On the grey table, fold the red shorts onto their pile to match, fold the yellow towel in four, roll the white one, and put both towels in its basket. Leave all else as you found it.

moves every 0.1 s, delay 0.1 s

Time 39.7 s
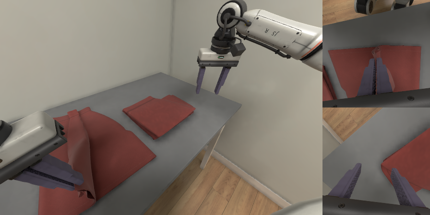C537 R549567359502599513400501506070e601523303 L451577275516598513426521436004e377512225 E480537

hold
L500499500
hold
hold
hold
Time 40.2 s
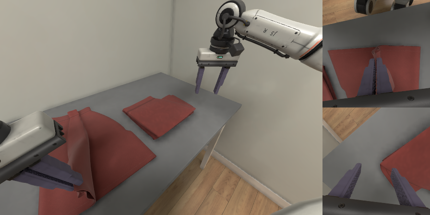C537 R548567360502599513400501506070e601523303 L451576274516598513426521436004e377512225 E480537

L503501503499500501500
L507502506498500502500
L510503509497500503500
L513504512497500504500
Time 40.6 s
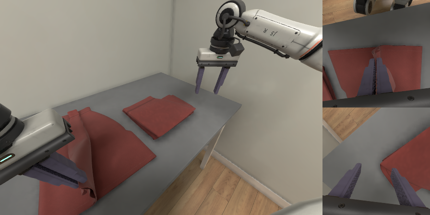C537 R548567360502599513400501506070e601523303 L453577276513598511426517435004e379511229 E480537

L515506514496500505500
L517508515496500506500
L518509516496500506500
L518509516496500506500
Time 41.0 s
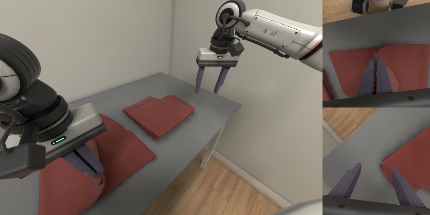C537 R548567360502599513400501506070e601523303 L460580283505600504425506435004e389507242 E480537

L517510515495501506500e531496528
L516511515495501505500e532498526
L516512515496500505500
L515514514496500506500
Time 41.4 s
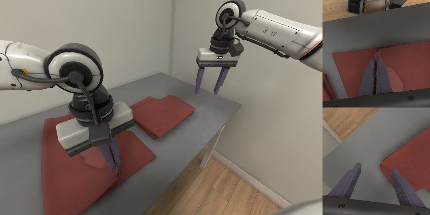C537 R548567360502599513400501506070e601523303 L467585289496600496424494435004e403506256 E480537

L516514514496500506500
L516514513496500505500
L514514512496500505500
L513514512496500504500
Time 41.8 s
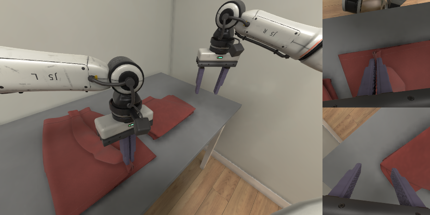C537 R548567360502599513400501506070e601523303 L474591295487599489425483436004e417510266 E480537

L511512510497500504500
L509510508498500503500
L507507506499500502500
L505506504
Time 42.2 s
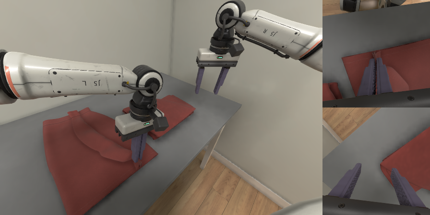C537 R548567360502599513400501506070e601523303 L479596300482597484427475437004e428514271 E480537

L503503502500500501500
hold
hold
hold
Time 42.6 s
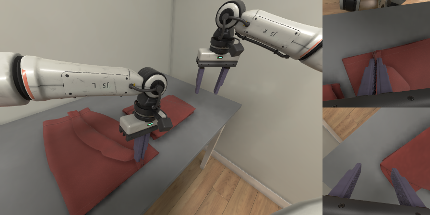C537 R548567360502599513400501506070e601523303 L480597300480597483427474437004e431516272 E480537

L500500501501500498510
L501500501502500496522
L501501501504500495500
L502501502505500494540
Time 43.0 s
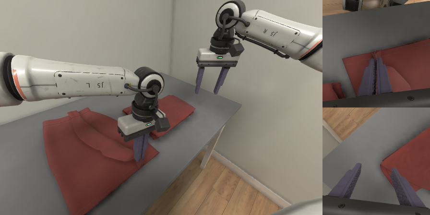C537 R548567360502599513400501506070e601523303 L480598301484598486426479436009e429516272 E480537

L501501501506500493500
L500501500506500493515
L499500500505500493500
L499501499504500494505
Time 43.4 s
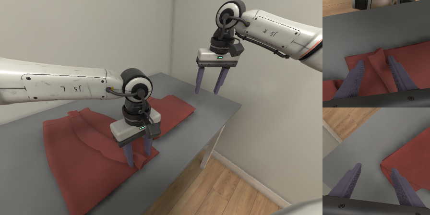C537 R548567360502599513400501506070e601523303 L480598301494600495424492435056e421515269 E480537

L499501499504500496500
L499501498503500497500
L499500499e496497497
Le501497499
